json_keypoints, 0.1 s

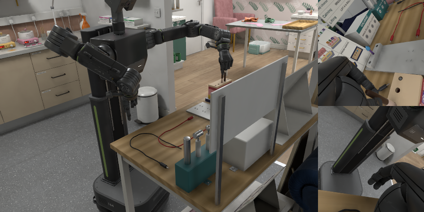R 352 -351 994, 0 0 -100, -71 71 0, 64, tips 13 1 104, 20 77 105, 6 78 105, -8 34 55, -18 33 50. L 547 215 1017, 1 -4 -100, -57 82 -4, 0, tips 12 -28 104, 14 -45 106, 5 -38 52, -8 -34 48, -18 -35 43. Base. Camera 1017 -1103 1495, -51 75 -43, 84 53 -6
{"right": {"points": [352.1, -350.4, 1113.9, 381.9, -380.5, 994.1, 322.6, -321.2, 993.7], "thumb": [12.6, 1.1, 104.4], "index": [20.0, 77.3, 105.4], "middle": [5.7, 77.9, 105.4], "ring": [-8.2, 34.2, 55.1], "little": [-18.0, 32.9, 49.8]}, "left": {"points": [546.0, 220.0, 1137.1, 541.3, 223.5, 1016.8, 553.1, 206.8, 1017.5], "thumb": [12.5, -28.3, 103.9], "index": [13.7, -44.7, 105.7], "middle": [5.5, -38.0, 52.5], "ring": [-8.2, -34.4, 47.8], "little": [-18.2, -34.5, 43.2]}, "base": [0.0, 0.0, 0.000]}

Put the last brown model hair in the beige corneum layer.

{"right": {"points": [351.9, -350.2, 1114.0, 381.7, -380.3, 994.2, 322.4, -321.1, 993.8], "thumb": [12.5, 1.1, 104.4], "index": [20.0, 77.2, 105.4], "middle": [5.8, 77.7, 105.4], "little": [-17.3, 33.0, 49.4]}, "left": {"points": [545.7, 220.4, 1118.4, 541.3, 223.7, 998.1, 552.8, 207.4, 998.9], "thumb": [13.5, -39.6, 100.2], "index": [15.6, -32.5, 100.8], "middle": [5.5, -37.5, 53.1], "ring": [-8.2, -34.5, 47.6], "little": [-17.9, -34.4, 43.7]}, "base": [-0.1, 0.0, 0.000]}
